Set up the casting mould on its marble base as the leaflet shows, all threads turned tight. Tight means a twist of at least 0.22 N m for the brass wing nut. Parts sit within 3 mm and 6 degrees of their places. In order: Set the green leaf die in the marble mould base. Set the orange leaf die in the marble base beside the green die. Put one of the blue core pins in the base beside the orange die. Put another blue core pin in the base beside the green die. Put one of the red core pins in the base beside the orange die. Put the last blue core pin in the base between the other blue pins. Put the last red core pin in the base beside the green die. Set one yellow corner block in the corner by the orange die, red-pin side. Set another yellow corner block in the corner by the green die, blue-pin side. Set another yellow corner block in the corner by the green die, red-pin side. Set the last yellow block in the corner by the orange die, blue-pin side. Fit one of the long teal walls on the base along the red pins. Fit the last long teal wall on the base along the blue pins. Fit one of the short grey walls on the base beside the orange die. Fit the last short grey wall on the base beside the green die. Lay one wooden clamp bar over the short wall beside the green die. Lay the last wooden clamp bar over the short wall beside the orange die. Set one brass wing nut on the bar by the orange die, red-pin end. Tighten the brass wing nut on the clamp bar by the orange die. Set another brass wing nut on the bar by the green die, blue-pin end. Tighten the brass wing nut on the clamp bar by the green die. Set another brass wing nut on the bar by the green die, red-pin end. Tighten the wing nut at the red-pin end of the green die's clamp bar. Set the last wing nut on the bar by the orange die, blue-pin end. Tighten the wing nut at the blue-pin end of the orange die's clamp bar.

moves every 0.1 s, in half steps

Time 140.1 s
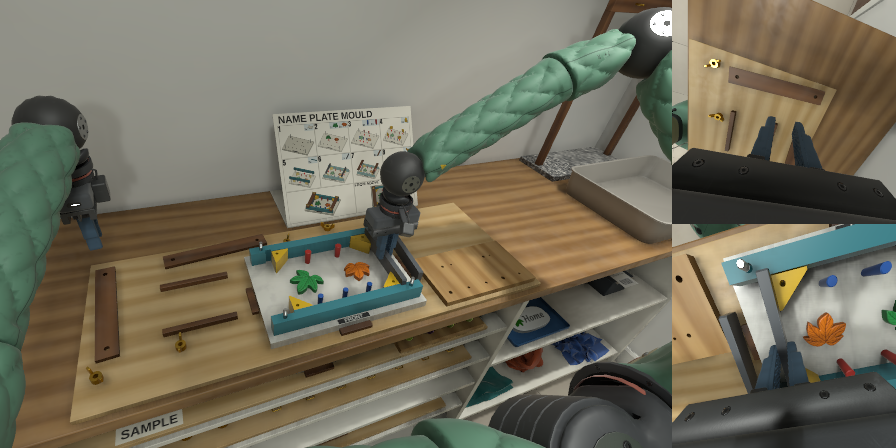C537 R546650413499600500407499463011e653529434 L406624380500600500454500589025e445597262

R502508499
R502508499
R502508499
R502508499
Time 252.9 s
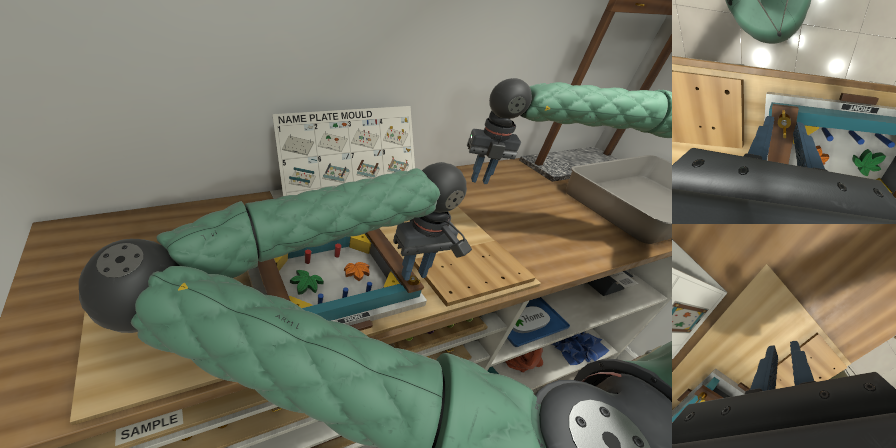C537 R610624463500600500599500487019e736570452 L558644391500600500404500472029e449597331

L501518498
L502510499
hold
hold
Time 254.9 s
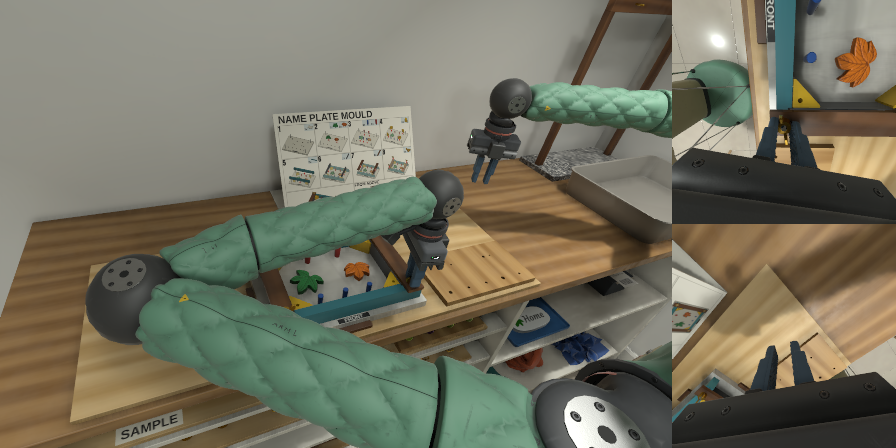C537 R610624463500600500599500487019e736570452 L558646391500600500483500599017e449604331

L502496501502590501500
L502498501502560501500
hold
hold
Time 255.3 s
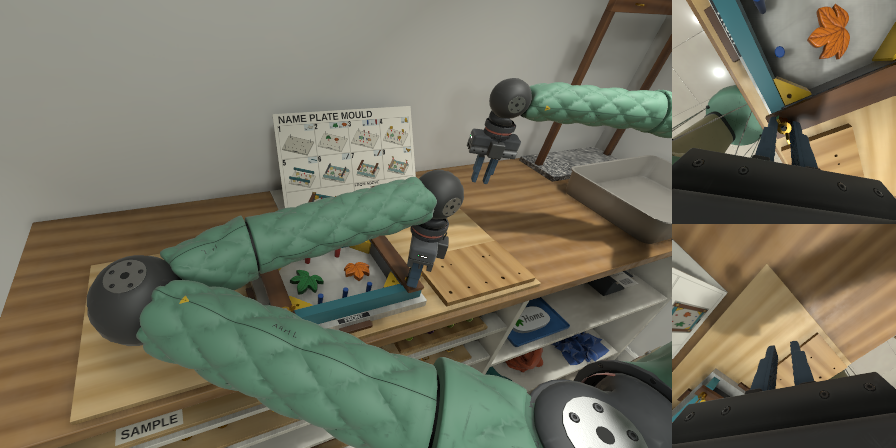C537 R610624463500600500599500487019e736570452 L558646391500600500526500597018e449604331

hold
L502498501500502500513
hold
hold
hold
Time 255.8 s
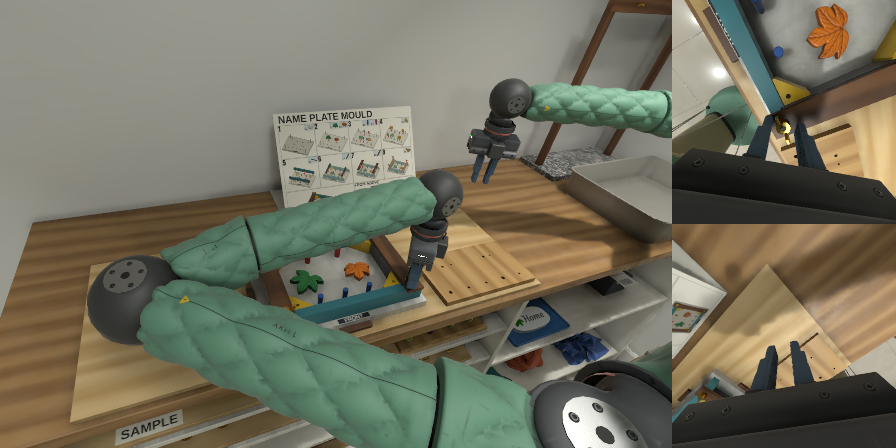C537 R610624464500600500599500487019e736570452 L558647391500600500526500597031e449605331

hold
L501496496
L499486496502500501540
L493468496502500501540
L473450491500500500528
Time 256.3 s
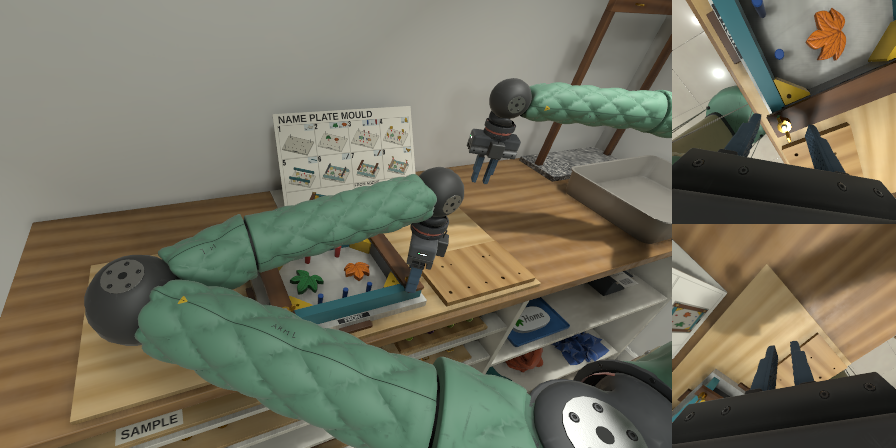C537 R610624463500600500599500487019e736570452 L558644391500600501526499596071e449603330

L446444484
L421446477e477484407
L406456473e477490391
L398464471
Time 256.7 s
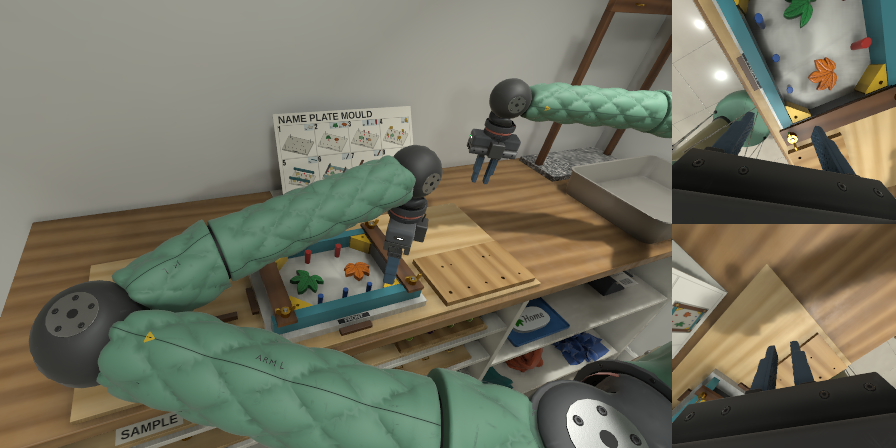C537 R610624463500600500599500487019e736570452 L542633386500600500527500596080e444599310

L398474471
L398480471
L396482470
L398484471
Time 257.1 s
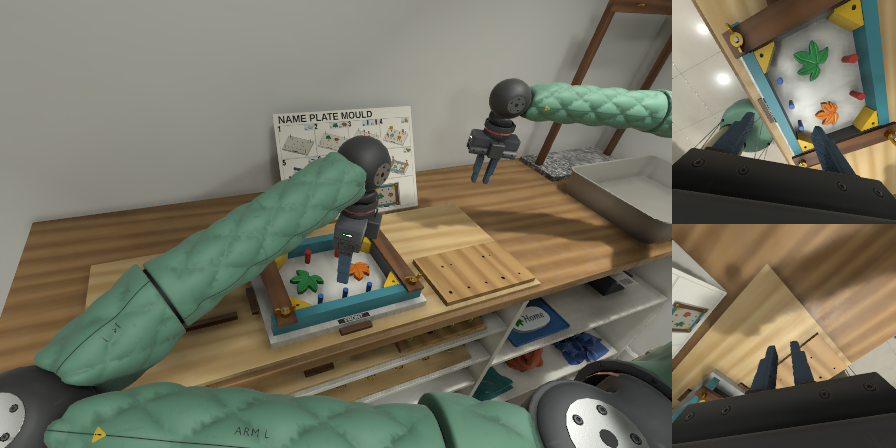C537 R610624463500600500599500487019e736570452 L519629380501600500527500596080e442602285

L396488470
L394490470
L396490470
L398490473499498502500
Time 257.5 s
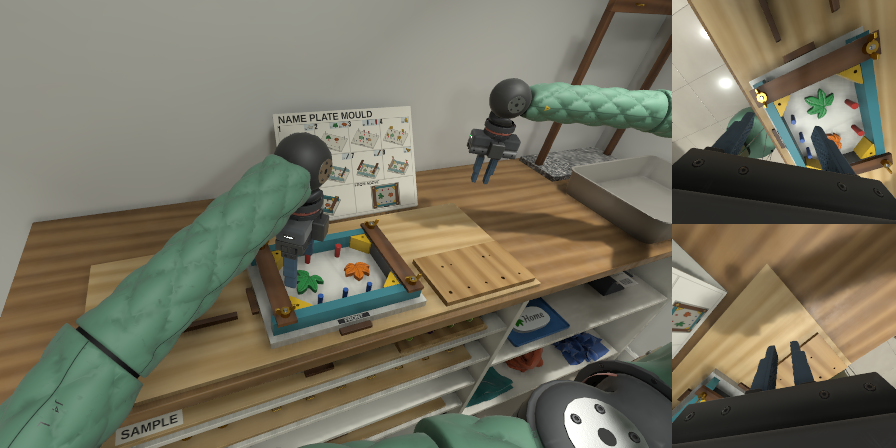C537 R610624463500600500599500487019e736570452 L496627374501600500527500596080e444603263

L396490472
L396488470
L396488470
L398490471
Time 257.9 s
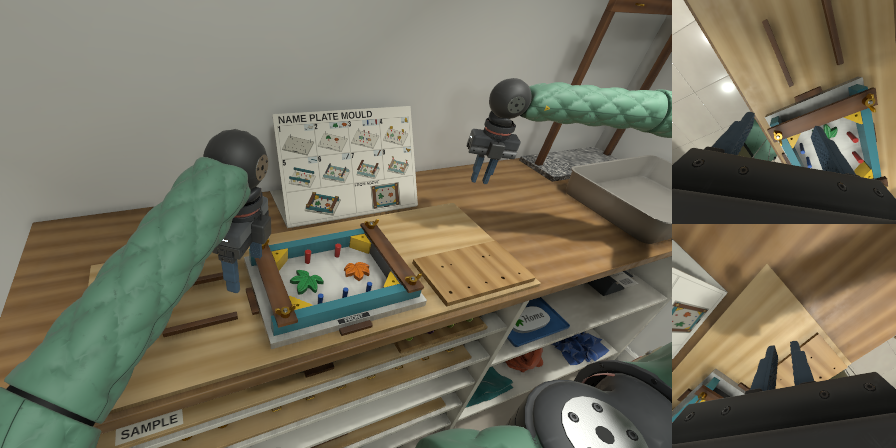C537 R610624463500600500599500487019e736570452 L473625368501600500526500597080e448604249

L398490471
L398490471e507506473
L404490472e505506483
L419490476e501504490
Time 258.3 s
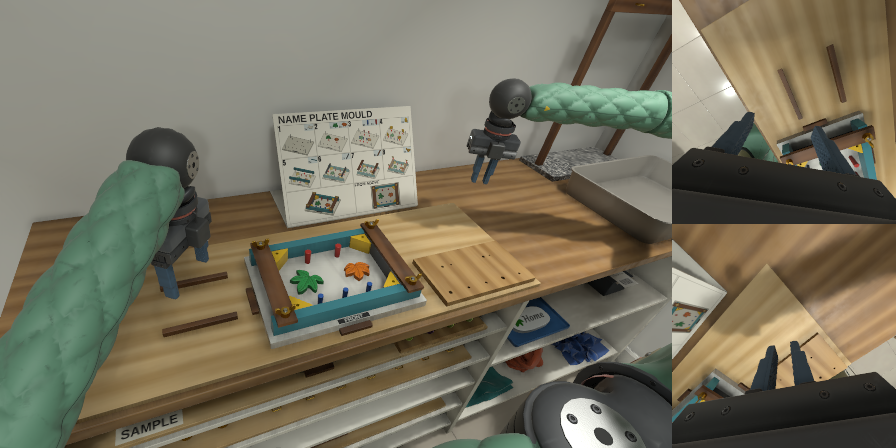C537 R610624463500600500599500487019e736570452 L450624361501600500526500597080e450605240

L444490485e501502498
L467494491
hold
L501496498
